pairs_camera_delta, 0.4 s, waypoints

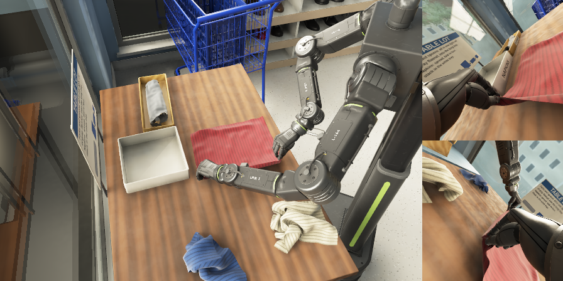R 266 63 1328, -18 75 63, -84 22 -49, 0, tips 11 33 106, 15 44 106, 3 41 107, -11 38 102, -23 39 92. L -21 125 1285, -23 46 86, 72 67 -17, 0, tips 13 -35 104, 18 -41 105, 2 -40 107, -11 -38 103, -24 -40 92. Base. Camera 1906, -3 -67 -74

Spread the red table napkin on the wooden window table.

R: position x=+11 y=+53 z=-1 rotation rx=-0.3 ry=-0.9 rz=+0.2 thumb thumb_x=+4 thumb_y=+25 thumb_z=-10 index index_x=+2 index_y=-16 index_z=-6 middle middle_x=+1 middle_y=-8 middle_z=-4 ring ring_x=+0 ring_y=+0 ring_z=+0 little little_x=+0 little_y=+0 little_z=+0 | L: position x=+11 y=+49 z=+2 rotation rx=-1.7 ry=+1.0 rz=-0.9 thumb thumb_x=+2 thumb_y=-18 thumb_z=-8 index index_x=-1 index_y=+10 index_z=-5 middle middle_x=+2 middle_y=+8 middle_z=-4 ring ring_x=+0 ring_y=+0 ring_z=+0 little little_x=+0 little_y=+0 little_z=+0 | base forward=+0 left=+0 turn_left=+0.0
